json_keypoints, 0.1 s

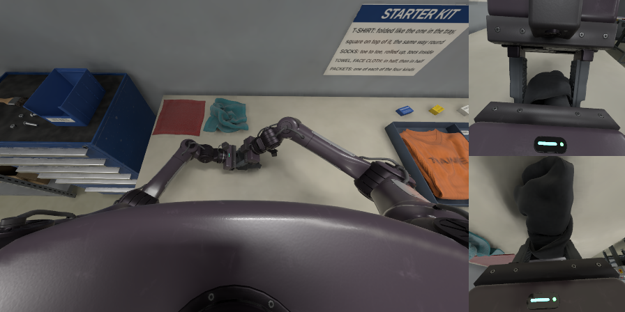R 437 -18 57, -1 57 -82, -100 -1 1, 56. L 437 -70 38, 1 -94 -34, -100 0 -3, 10. Base. Head 0 63. Camera 119 -1 715, 45 0 -89, 0 -100 0
{"right": {"points": [437.6, -87.0, 155.5, 474.8, -17.9, 57.0, 398.4, -18.3, 57.5]}, "left": {"points": [436.1, 42.8, 79.2, 421.7, -69.9, 37.7, 452.1, -70.0, 38.6]}, "base": [0.0, 0.0, 0.000], "head": [-0.001, 1.100]}

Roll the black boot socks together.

{"right": {"points": [438.7, -87.2, 155.5, 475.1, -18.3, 56.9, 400.4, -18.7, 57.3]}, "left": {"points": [435.2, 46.4, 79.4, 420.0, -66.3, 37.8, 452.0, -66.4, 38.7]}, "base": [0.0, -0.1, 0.000], "head": [0.001, 1.099]}
